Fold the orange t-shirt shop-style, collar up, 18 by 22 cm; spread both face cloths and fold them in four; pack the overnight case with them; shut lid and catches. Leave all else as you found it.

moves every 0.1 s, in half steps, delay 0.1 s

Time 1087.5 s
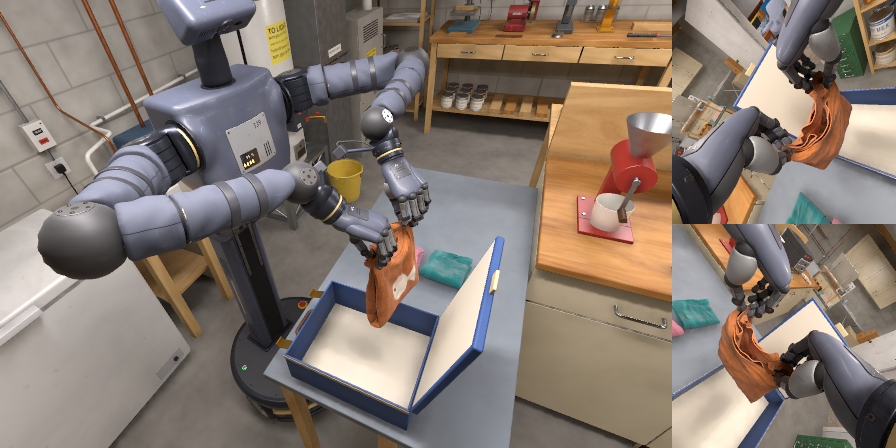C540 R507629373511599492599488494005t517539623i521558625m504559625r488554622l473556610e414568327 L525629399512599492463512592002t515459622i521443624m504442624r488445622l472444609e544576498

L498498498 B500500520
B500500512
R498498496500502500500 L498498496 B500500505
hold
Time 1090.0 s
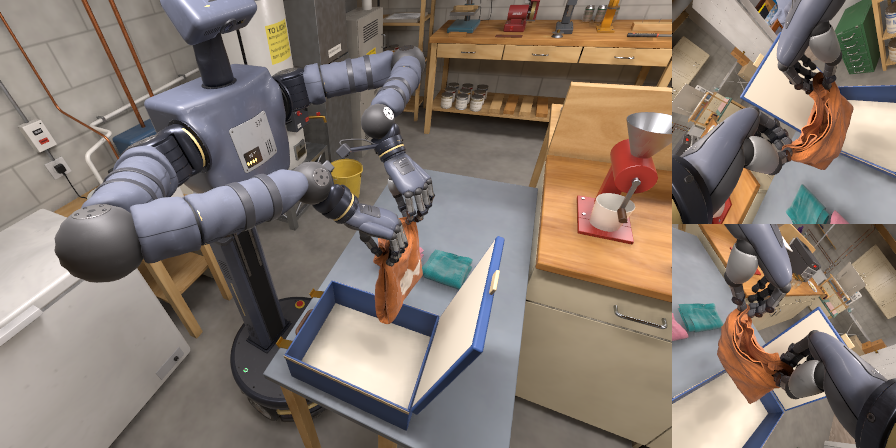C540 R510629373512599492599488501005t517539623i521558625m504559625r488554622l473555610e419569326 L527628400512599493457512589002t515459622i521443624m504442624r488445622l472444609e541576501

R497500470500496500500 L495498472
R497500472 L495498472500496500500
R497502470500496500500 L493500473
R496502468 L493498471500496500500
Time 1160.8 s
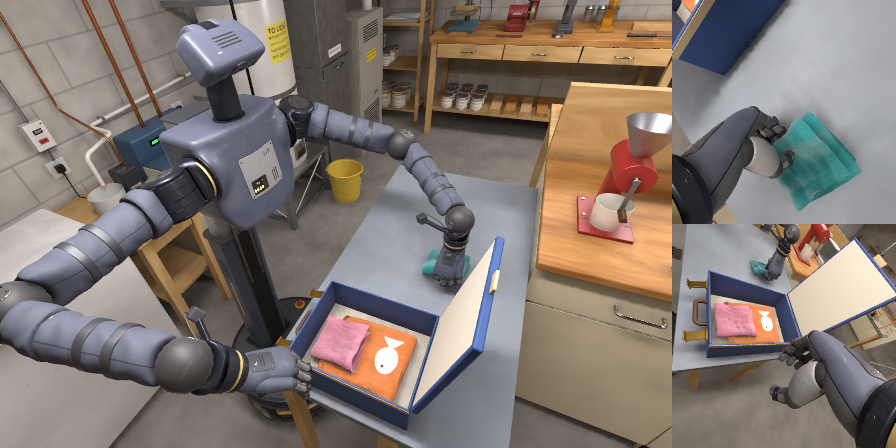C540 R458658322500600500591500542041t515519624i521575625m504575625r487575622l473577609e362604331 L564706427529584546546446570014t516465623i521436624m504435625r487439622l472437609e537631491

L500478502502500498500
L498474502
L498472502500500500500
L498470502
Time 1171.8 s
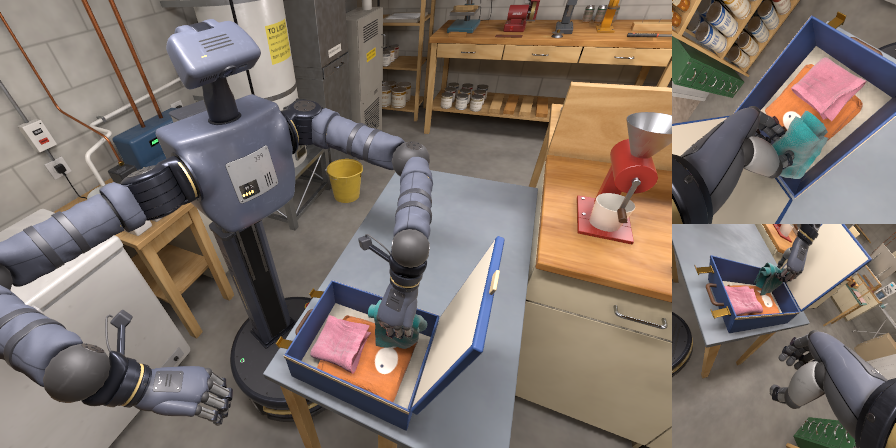C540 R424658316500600500598499519041t515519624i521575625m504575625r487575622l473577609e332604347 L518675368528590535555455570014t516464622i521436624m504435625r487439622l472437609e535617443

L500514502498498502500
L497512494
L494512487496498500500
L490512483496498502500e493500489
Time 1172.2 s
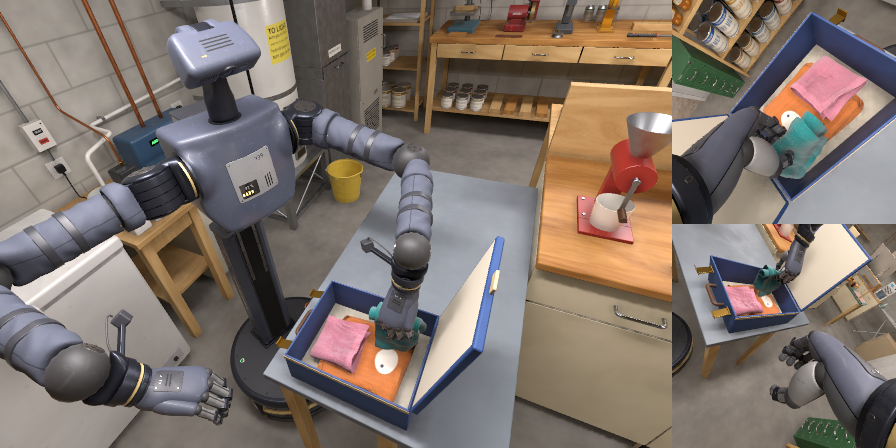C540 R424658316500600500598499519041t515519624i521575625m504575625r487575622l473577609e332604347 L518678368526590534555457572014t516464622i521436624m504435625r487439622l472437609e536619444

L490512483498496502500
L492510483498496502500
L490512483496496502500
L492510483496494500500
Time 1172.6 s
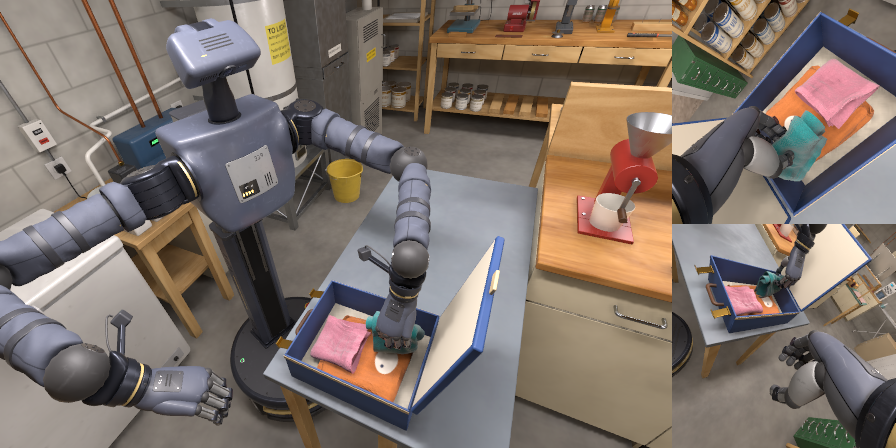C540 R424658316500600500598499519041t515519624i521575625m504575625r487575622l473577609e332604347 L516681364524591533554459574014t516464622i521436624m504435625r487439622l472437609e534620442

L492510483496494500500
L490510481496494502500
L490512481498494502500
L490512483498494502500
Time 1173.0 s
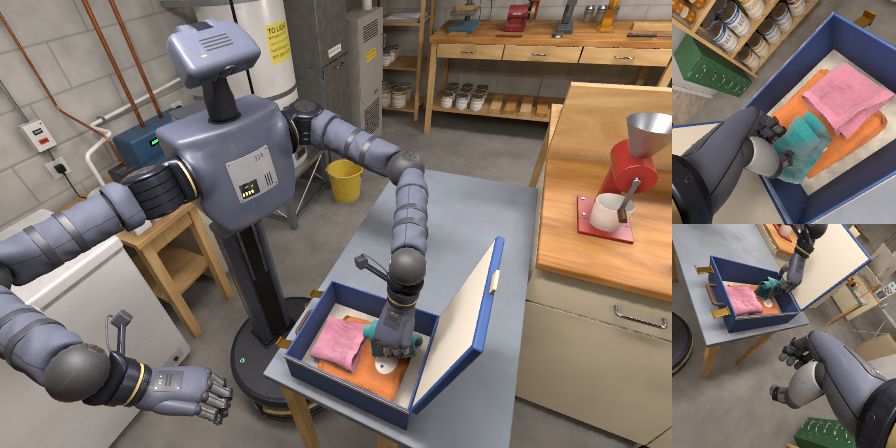C540 R424658316500600500598500519041t515519624i521575625m504575625r487575622l473577609e332604347 L514683360521592532551462577014t516464622i521436624m504435625r487439622l472437609e532622439

L492514483496494502500
L492514483494496503500
L492516485496496502500
L492516485496496502500
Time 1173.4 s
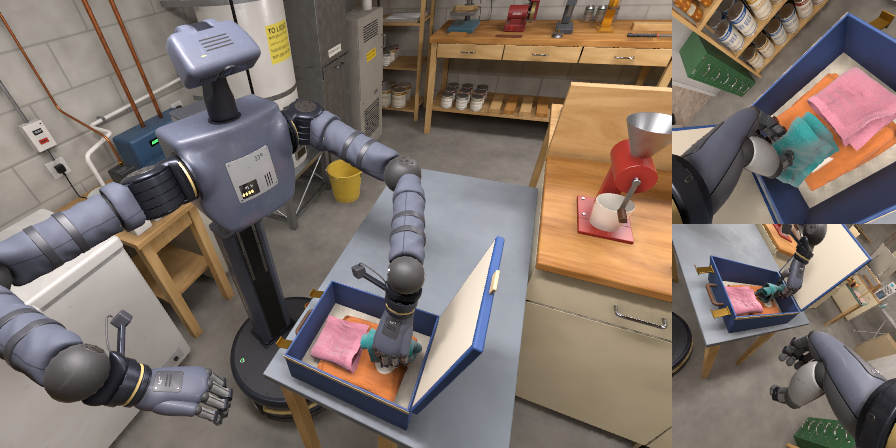C540 R424658316500600500598499519041t515519624i521575625m504575625r487575622l473577609e332604347 L512687356518594530549465580014t516464622i521436624m504435625r487439622l472437609e530624437

L492518485496494500500
L492518485494494501500
L492516487496496502500
L495514491498498502500
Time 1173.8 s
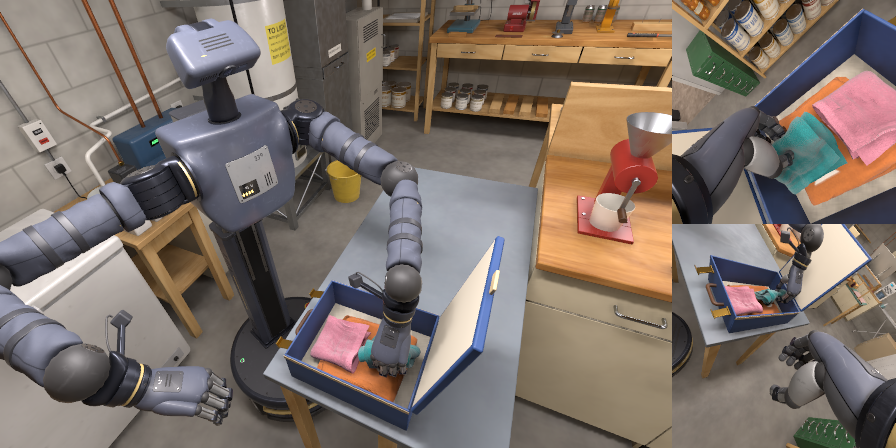C540 R424658316500600500598499519041t515519624i521575625m504575625r487575622l473577609e332604347 L511690352516595528546468583013t516464622i521436624m504435625r487439622l472437609e527626435

L495514491498498500500
L495516491496496500500
L495516493
L495514493498496502500
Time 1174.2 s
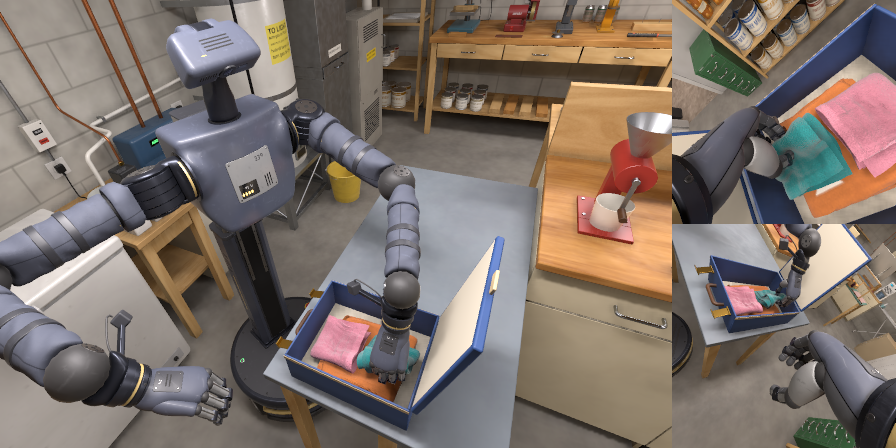C540 R424658316500600500598499519041t515519624i521575625m504575625r487575622l473577609e332604347 L509694350515595527544469584013t516464622i521436624m504435625r487439622l472437609e525628434

L495512493498496502500
L497514492498496500500
L497514494498498500500
L498512496496500500500
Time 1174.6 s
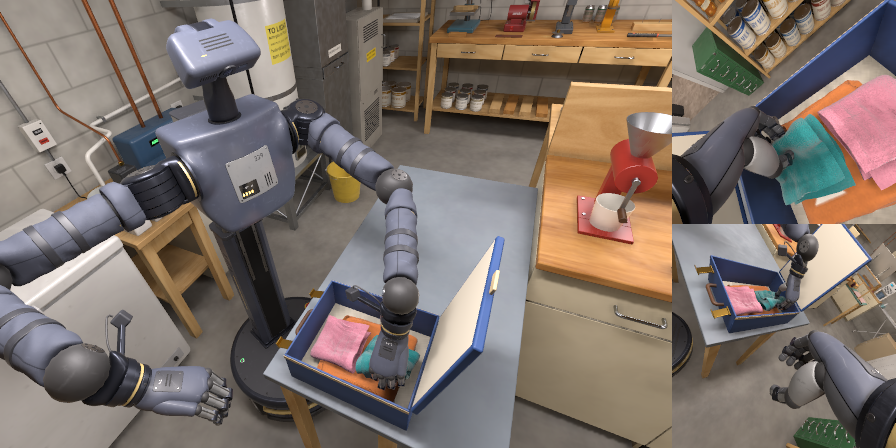C540 R424658316500600500598499519041t515519624i521575625m504575625r487575622l473577609e332604347 L508697349513596526542470586013t515464622i521436624m504435625r487439622l472437609e524630433

L500510496
L500510498498500502500
L498510498498500502500
L498510498
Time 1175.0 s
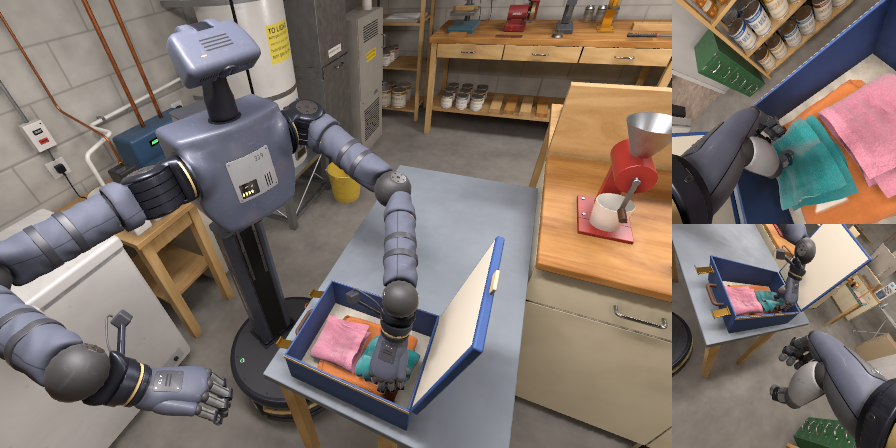C540 R424658316500600500598499519041t515519624i521575625m504575625r487575622l473577609e332604347 L508699348512596525543472586013t515464622i521436624m504435625r487439622l472437609e523632433

L498510498498500500500
L500510498
L500506500498500500500
L500502500
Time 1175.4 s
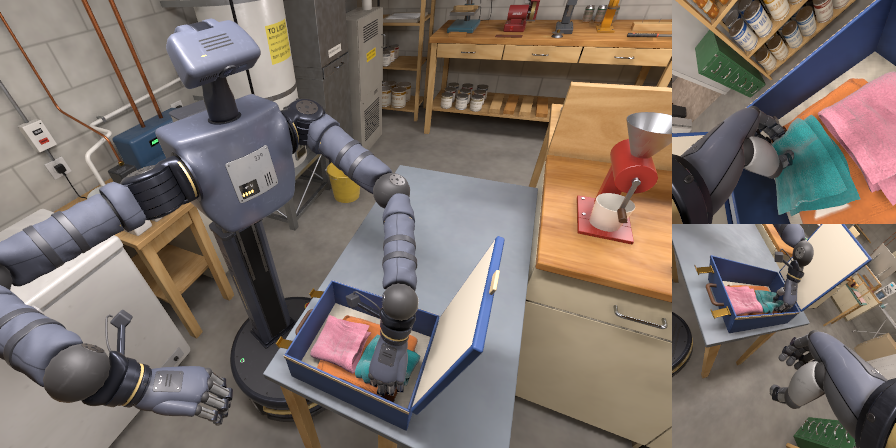C540 R424658316500600500598499519041t515519624i521575625m504575625r487575622l473577609e332604347 L508701347512596524543473586013t516464622i521436624m504435625r487439622l472437609e522633433

hold
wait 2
L500500500498500502500t500498500i500503500
L500500500496500502500
L500500502496500502500t500501501i500501500m500501500r500499500l500499500
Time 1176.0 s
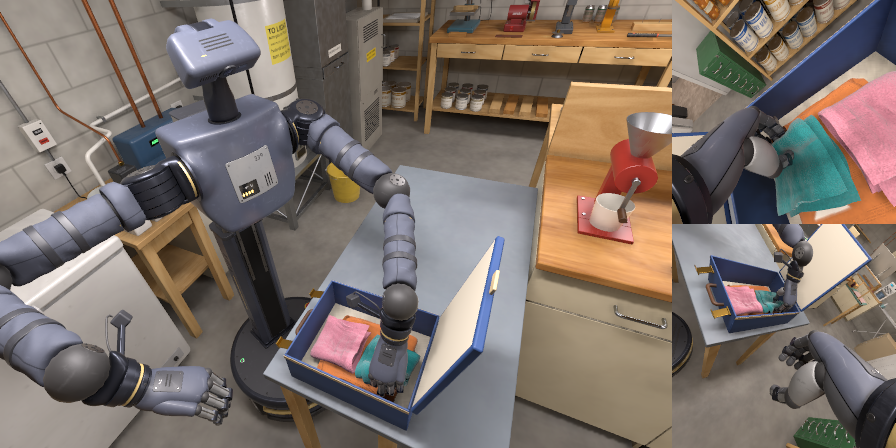C540 R424658316500600500598499519041t515519624i521575625m504575625r487575622l473577609e332604347 L508702347511597523543475587013t516464622i521436625m504435625r487439622l472437609e522633433

L500500502496500502500t500506501i500498500m500498500r500495500l500495500
L500500502496500502500t500510501i500495500m500496500r500492500l500492500
L500500502494500503500m500497500
L500498500t500509500i500495500m500496500r500494500l500494500
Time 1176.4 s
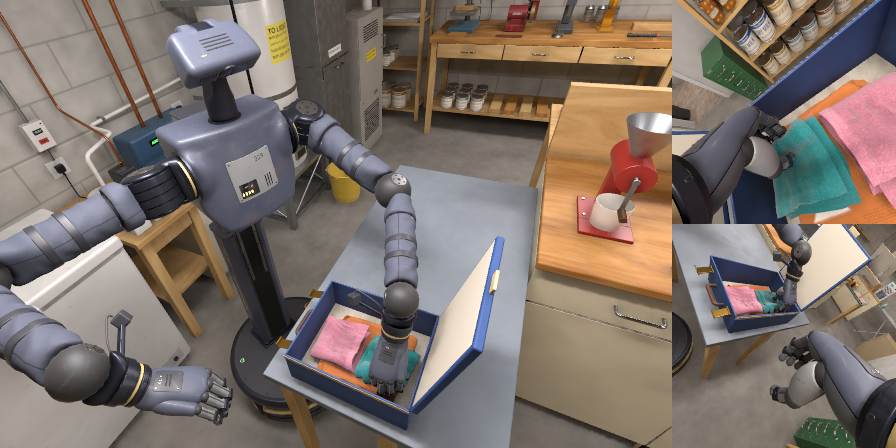C540 R424658316500600500598499519041t515519624i521575625m504575625r487575622l473577609e332604347 L508702347510598520543478587021t515469624i521434625m504433625r487435622l472433609e523634435

L500498500496500502500t500505500i500496500m500497500r500496500
L500498500496500502500t500504500i500496500m500496500r500496500l500496500
L500498502494500503500i500498500r500498500
L500494500490500503500e514498515
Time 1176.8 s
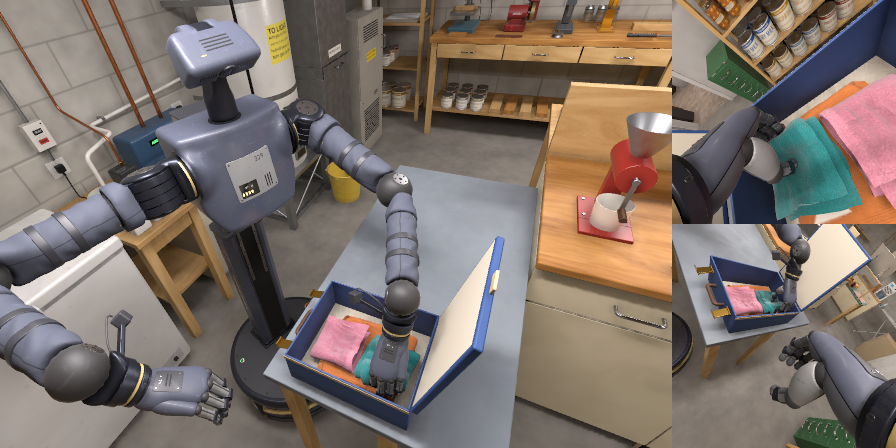C540 R424658316500600500598499519041t515519624i521575625m504575625r487575622l473577609e332604347 L508701347508598517544481588034t515478624i521429625m504429625r487428622l472427609e525635437

L500492500487500506500t500499500r500502500l500502500
L502490500487500508500t500500501m500501500r500501500l500501500
L500492500487500508500t500497500i500501500m500501500r500505500l500505500
L498490498485500508500t500492499i500504500m500502500
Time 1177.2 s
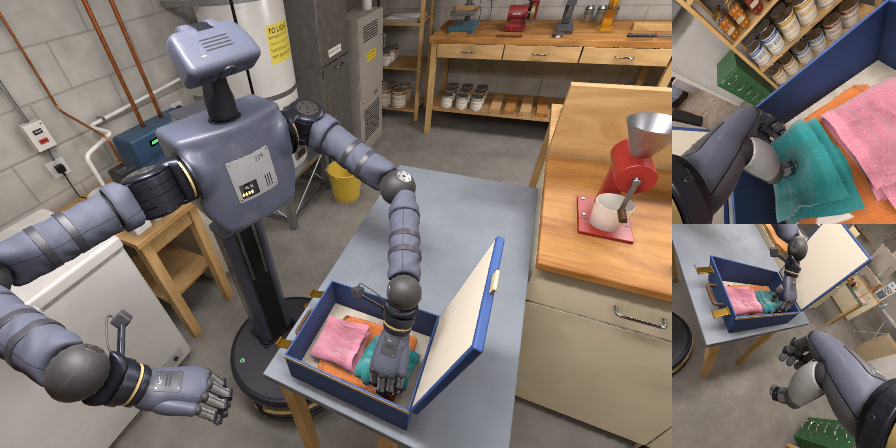C540 R424658316500600500598499519041t515519624i521575625m504575625r487575622l473577609e332604347 L508700347504600508544490589035t515478624i521428625m504428625r487429622l472427609e527636440

L500490498485500508500t500497499i500501500m500500501
L500490500485500508500t500502500m500501500r500497500l501497500
L500490500487500508500t500504501i500499500m500501500r500497500l501497500
L498488500491500505500
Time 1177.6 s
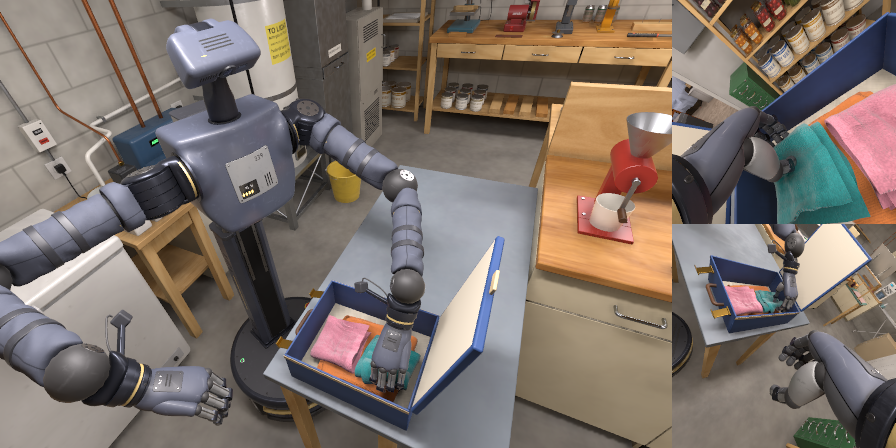C540 R424658316500600500598499519041t515519624i521575625m504575625r487575622l473577609e332604347 L507698346499600497544503590030t515474624i521429625m504429625r487432622l472430609e530638445

L500486498494500503500i500499500m500499500r500501500l500501500
L498484496t500495499i500502500m500501500r500505500l500505500
L500484498498500502500t500498500r500501500l500501500
L500482500t500495499i500502500r500503500l500503500
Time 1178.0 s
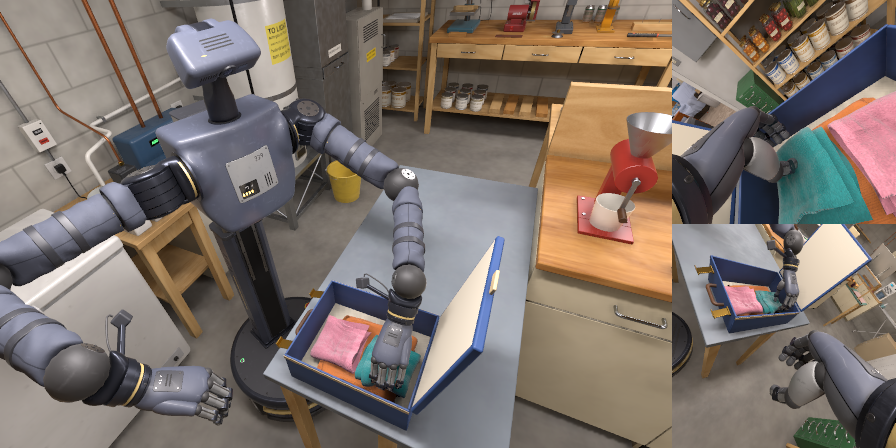C540 R424658316500600500598499519041t515519624i521575625m504575625r487575622l473577609e332604347 L507695345496600492544509589032t515476624i521429625m504429625r487431622l473429609e531639447

L500480504496500500500t501491498i500504499m500503499r500502500l500502500
L501476508496500500500t500501500i500501500m500501500r500499500l500499500
L503474512t500504501i500499500m500500501r500497500l500497500
L506472513498500502500i500498501m500499501
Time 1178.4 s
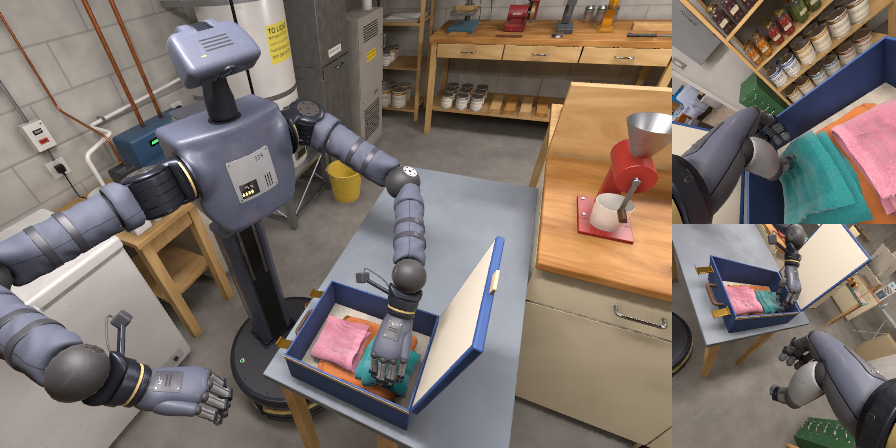C540 R424658316500600500598499519041t515519624i521575625m504575625r487575622l473577609e332604347 L507691346496599490544511589022t516469623i521433625m504432625r487434622l473431609e532638449

L506470517m500499500r500498500
L506468517498500502500t500502500i500499500l500499500
L506470519e518482520
L506472521498500500500
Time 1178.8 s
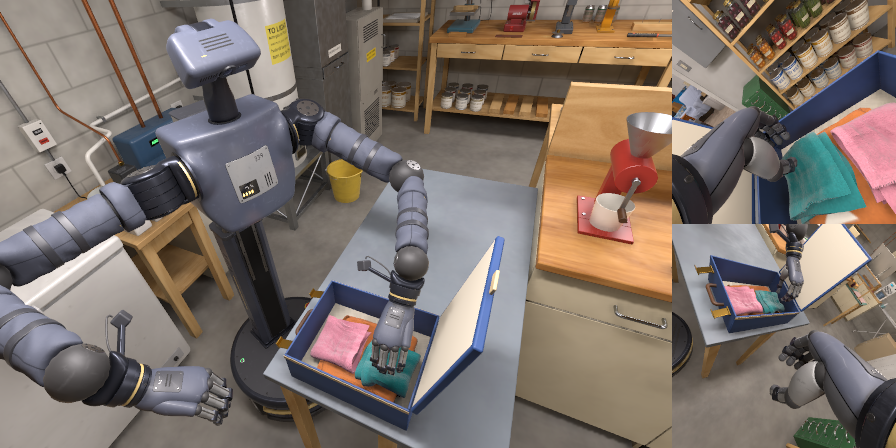C540 R424658316500600500598499519041t515519624i521575625m504575625r487575622l473577609e332604347 L508684349494599489544513589030t515475624i521431625m504431625r487430622l473428609e536636453

L507474525498500500500t500502500i500499500m500498500r500499500l500499500
L508478531496498502500t500501500
L510484537496498502500t500502500i500498500m500498500r500498500l500498500
L511488543496498502500
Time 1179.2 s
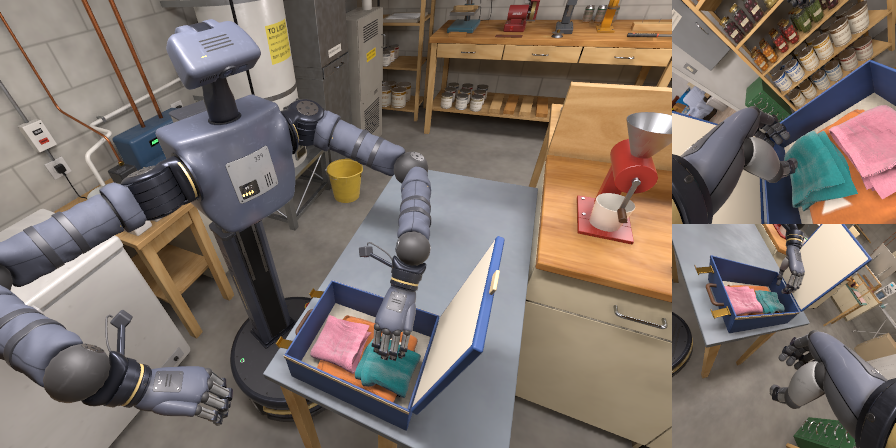C540 R424658316500600500598499519041t515519624i521575625m504575625r487575622l473577609e332604347 L510678355494599486543515589033t515477624i521430625m504429625r487429622l473427609e540633462

L511490547494498503500t500502500i500498500m500498500r500498500l500497500
L512492549494498503500l500498500
L511492547494498503500t500502500i500498500m500498500r500498500l500498500
L511492547496496504500t500502500
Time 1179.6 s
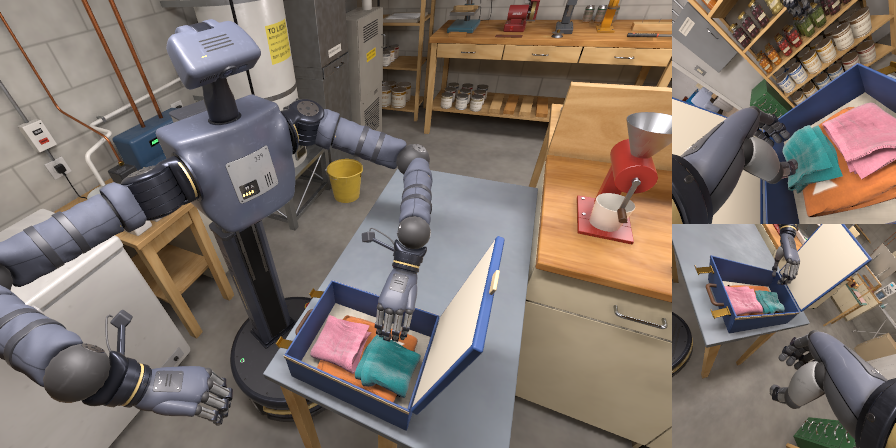C540 R424658316500600500598499519041t515519624i521575625m504575625r487575622l473577609e332604347 L512676364493598483541519589036t515479624i521428625m504427625r487427622l473425609e543633471

L511492547496496504500t500503500i500498500m500498500r500498500l500498500
L511490547496498502500t500502500
L511492545496498502500i500499500
L505496528
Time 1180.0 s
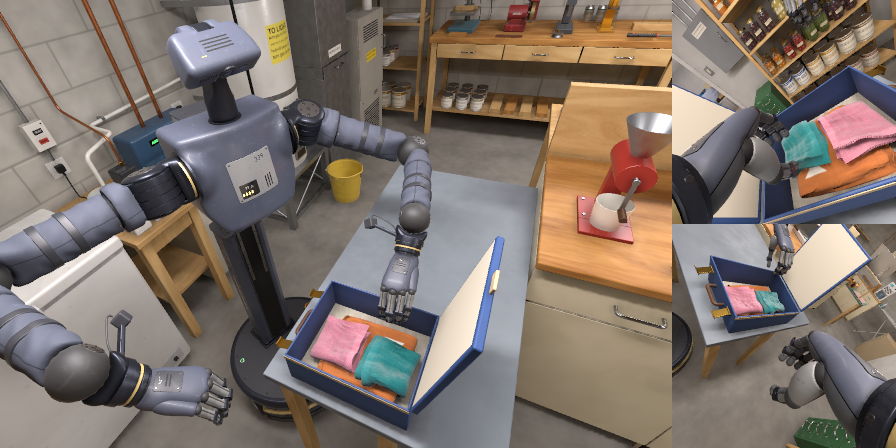C540 R424658316500600500598499519041t515519624i521575625m504575625r487575622l473577609e332604347 L514674374491597479539523589041t515481624i521426625m504425625r487425622l472423609e545633483

L501498510
L500500500500500500500
hold
L500500496t500499500r500501500l500501500
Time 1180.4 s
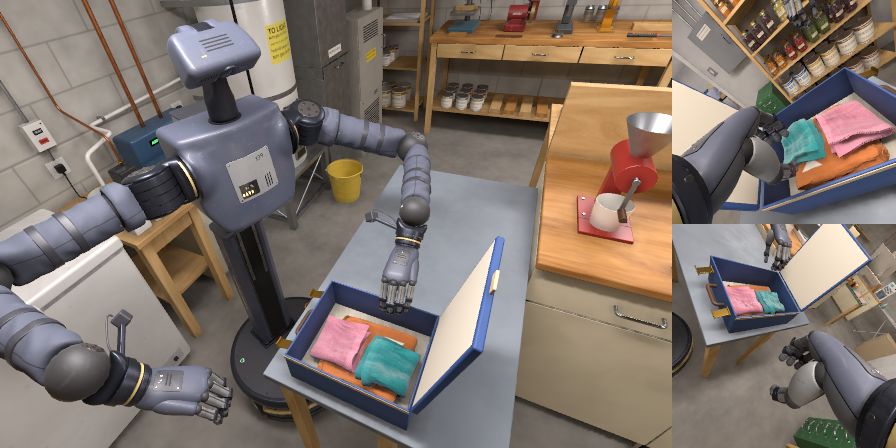C540 R424658316500600500598499519041t515519624i521575625m504575625r487575622l473577609e332604347 L515674378490597478538524589041t515481624i521425625m504425625r487425622l472423609e545632487

L494502483504502498500t501494500i500502500m500501500e501492472
L488504465507504495500t500497500i500503500m500503500r500503500l500503500
L485504453511504495500t501492499i500504500
L482506452511504495500t500499500m500503500r500503500l500503500
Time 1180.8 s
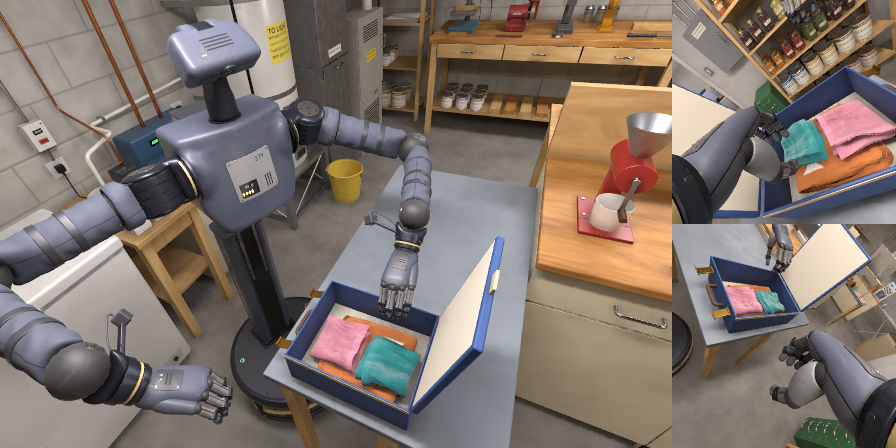C540 R424657316500600500598500519041t515519624i521575625m504575625r487575622l473577609e332604347 L514674374492598480540521589036t515478624i521427625m504426625r487426622l472424609e545631482

L485506453509504495500t500496500i500502500m500501500
L485506457509502495500t500490498i500505499m500503499r500503500l500503500
L485508459509502495500t500499500i500501500m500501500
L485512459511504495500t500493498i500505499m500504499r500502500l500503500
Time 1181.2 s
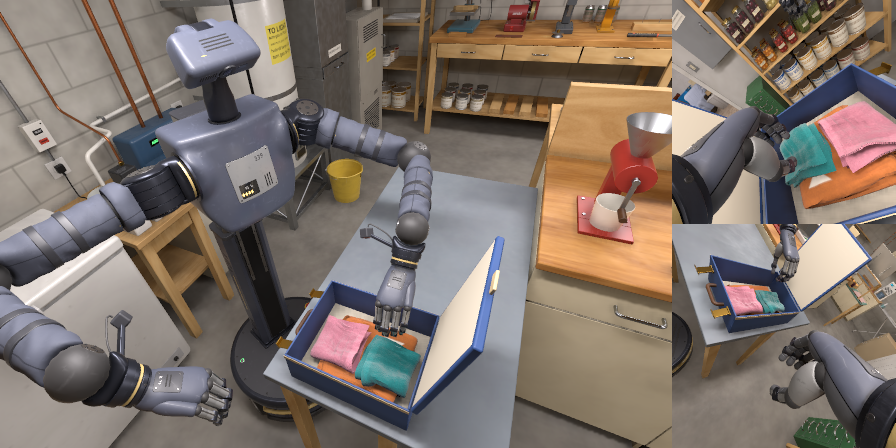C540 R424658316500600500598500519041t515519624i521575625m504575625r487575622l473577609e332604347 L511676364495599489543512590028t515473624i521430625m504429625r487429622l472427609e543631468

L488518463509502495500t500503501i500499501m500499501
L488526469509500495500t500496499i500502500m500501500r500502500l500502500
L491532475509500495500t500504502i500500501m500502501
L491534477509500495500t500498500i500503500m500502500r500502500l500502500
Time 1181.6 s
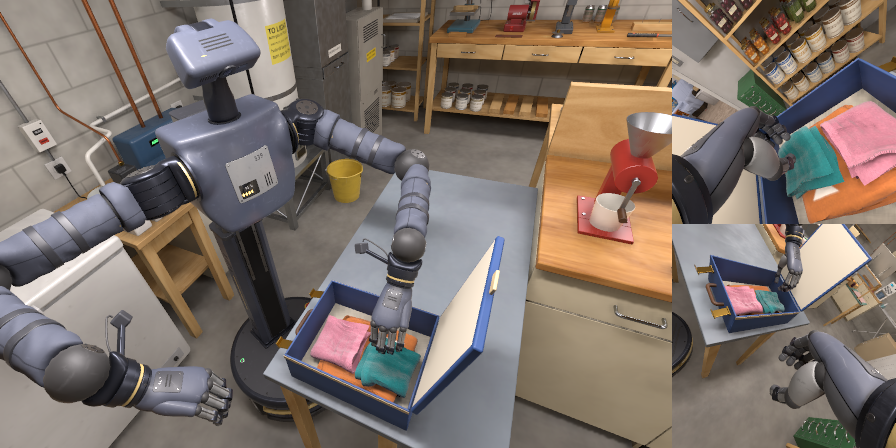C540 R424658316500600500598500519041t515519624i521575625m504575625r487575622l473577609e332604347 L508680357498600497544504590024t515470623i521432625m504430625r487431622l472430609e539631456

L491534477509500495500t500503501i500501500m500503500
L492532479507500495500t500495499i500504499
L494530485506500495500t500502501i500499500m500502500
L495528491i500499500
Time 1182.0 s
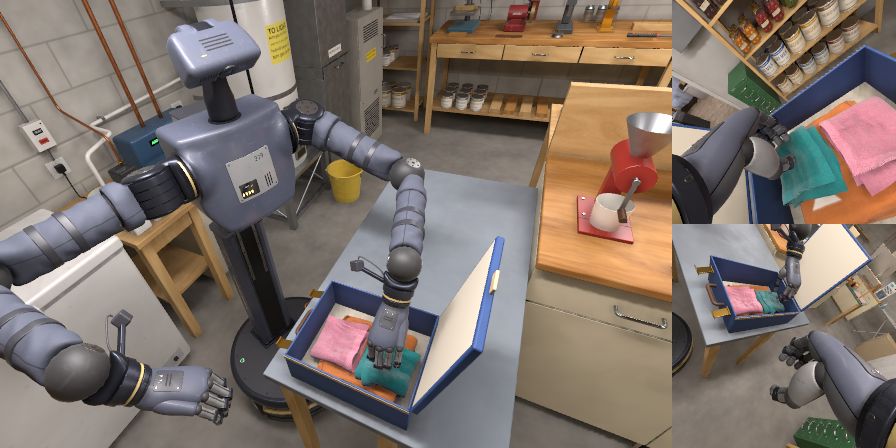C540 R424658316500600500598500519041t515519624i521575625m504575625r487575622l473577609e332604347 L506687352501600504544496590021t515470624i521435625m504433625r487433622l472432609e534632448

L495524494
L498522496
L498522496500500500500t500501500
L497522494e495500491
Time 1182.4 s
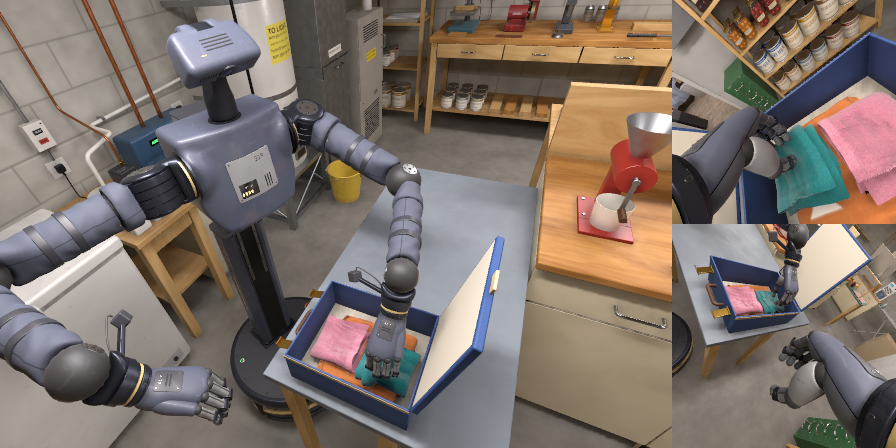C540 R424658316500600500598499519041t515519624i521575625m504575625r487575622l473577609e332604347 L505693350503600505544494589022t515472625i521434625m504434625r487433622l472432609e532635446

L497520494502500500500e493502491
L500518496e493506493
L498518496
L498514496
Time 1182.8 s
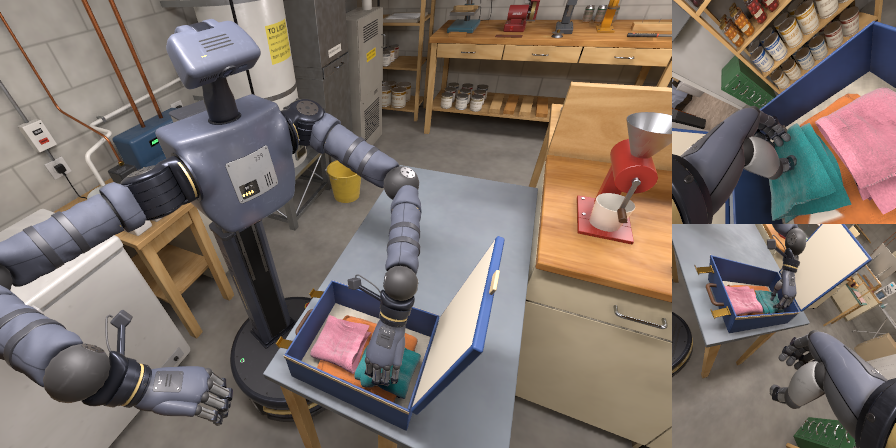C540 R424658316500600500598499519041t515519624i521575625m504575625r487575622l473577609e332604347 L505697349503600506544493589023t515472625i521434625m504434625r487433622l472432609e530636444

L498512498
L500510498
L500504498
L500496500
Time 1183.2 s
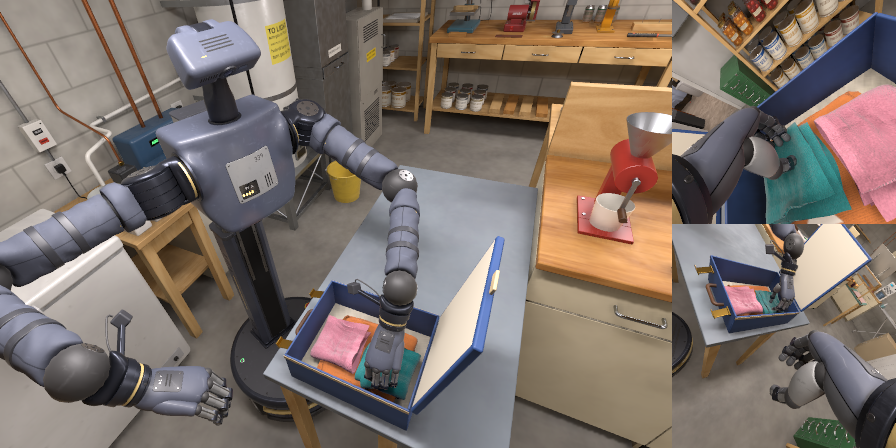C540 R424658316500600500598499519041t515519624i521575625m504575625r487575622l473577609e332604347 L505700349503600506544493589023t515472625i521434625m504434625r487433622l472432609e529637443

L500486502498500500500
L500476504
L500470504498500500500
L500466504496500500500
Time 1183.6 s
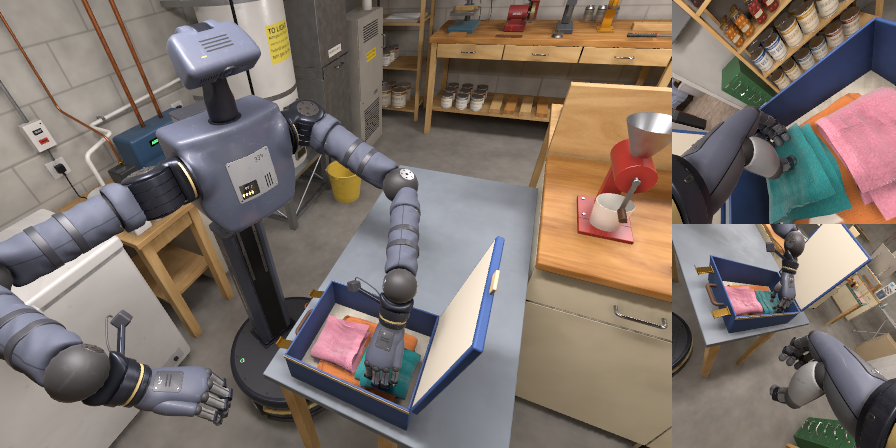C540 R424658316500600500598499519041t515519624i521575625m504575625r487575622l473577609e332604347 L505697349503600505544494589023t515472625i521434625m504434625r487433622l472432609e530636444

L501466506496500502500
L501466508t500501500i500499500m500499500r500499500l500499500
L500464514494498503500
L500462520491494505500t500502500i500498500m500498500r500498500l500498500
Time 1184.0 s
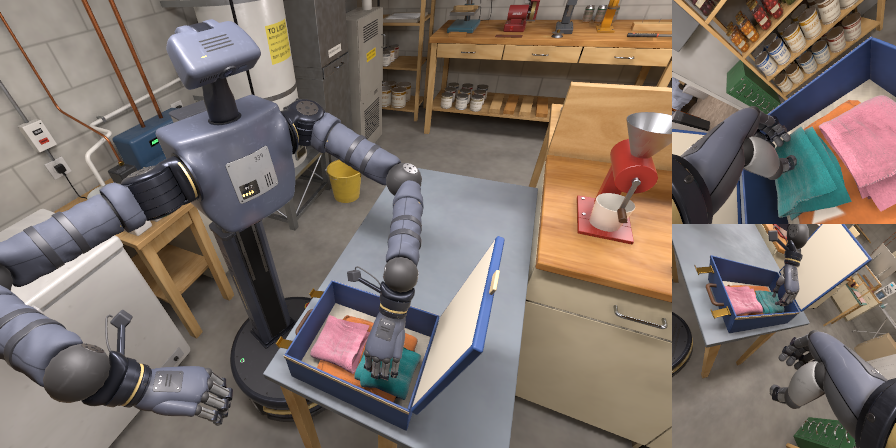C540 R424658316500600500598499519041t515519624i521575625m504575625r487575622l473577609e332604347 L505690350502600503544496590023t515472625i521434625m504434625r487433622l472432609e533634446

L501464526489494505500
L501464528489494505500t500502500i500498500m500498500r500498500l500498500
L499466530489494505500
L500470534489492505500t500502500m500498500l500498500e524490548
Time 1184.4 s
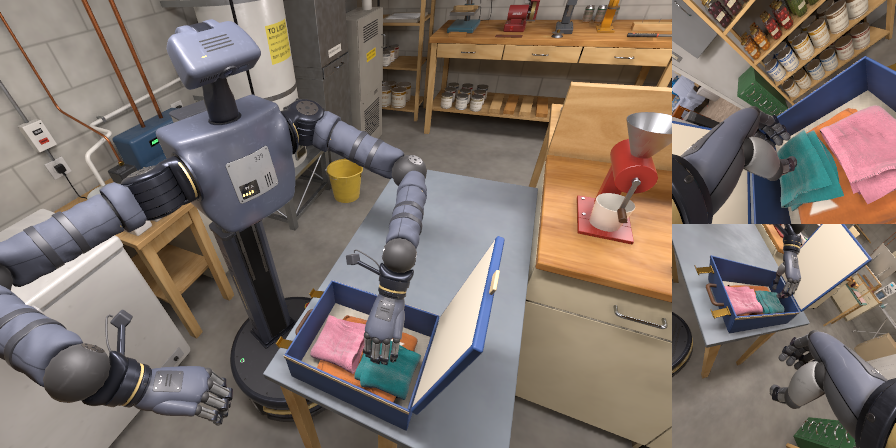C540 R424658316500600500598499519041t515519624i521575625m504575625r487575622l473577609e332604347 L505682354498600495540505591027t515474625i521432625m504432625r487431622l472430609e538633455

L499476542491488505500i500499500r500499500e523494556
L500480550491486505500t500502500i500498500m500498500r500499500l500498500e519502564
L498484557488484503500m500499500e516508571
L499488561488482503500m500499500r500498500
